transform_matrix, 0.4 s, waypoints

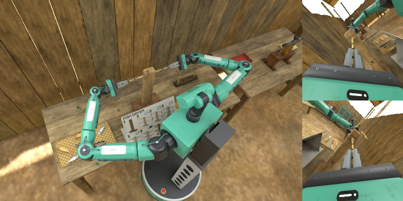R 451 -260 390, 27 96 0, 62 -17 77, 5. L 549 90 390, -28 -96 1, -62 17 -76, 5. Base. Camera -125 609 1481, 35 -42 -84, -69 -72 8
right matrix: -0.740 0.618 0.266 0.451 0.202 -0.174 0.964 -0.260 0.642 0.767 0.004 0.390; gripper: 0.005
left matrix: -0.733 -0.622 -0.275 0.549 0.215 0.172 -0.961 0.090 0.646 -0.764 0.008 0.390; gripper: 0.005
base: 0.000 0.000 0.000

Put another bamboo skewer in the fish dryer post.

right matrix: -0.740 0.617 0.268 0.453 0.203 -0.175 0.963 -0.252 0.641 0.767 0.005 0.391; gripper: 0.000
left matrix: -0.733 -0.622 -0.275 0.546 0.216 0.172 -0.961 0.082 0.645 -0.764 0.008 0.390; gripper: 0.000
